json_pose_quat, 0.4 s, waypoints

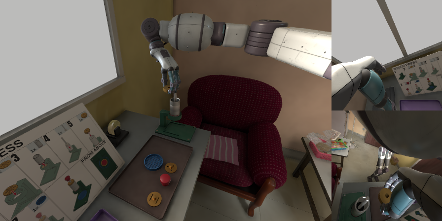R 556 -660 294, 1 1 -100, -59 80 1, 46, tips 22 26 153, 34 93 154, 9 92 154. L 761 -54 503, 0 0 -100, -100 0 0, 119, tips 22 14 152, 30 -130 154, 6 -130 154. Camera 473 1 584, 12 -84 -53, -99 -14 -1
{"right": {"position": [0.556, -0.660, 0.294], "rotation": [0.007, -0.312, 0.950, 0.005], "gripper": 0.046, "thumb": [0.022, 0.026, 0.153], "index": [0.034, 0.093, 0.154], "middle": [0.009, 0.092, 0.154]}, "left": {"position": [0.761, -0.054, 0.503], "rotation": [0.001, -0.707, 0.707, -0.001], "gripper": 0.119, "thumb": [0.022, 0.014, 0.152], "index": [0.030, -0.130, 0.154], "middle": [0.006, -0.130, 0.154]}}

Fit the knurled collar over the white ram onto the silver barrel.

{"right": {"position": [0.541, -0.685, 0.300], "rotation": [0.002, -0.381, 0.924, 0.000], "gripper": 0.031, "thumb": [0.023, 0.048, 0.148], "index": [0.032, 0.080, 0.152], "middle": [0.008, 0.081, 0.151]}}
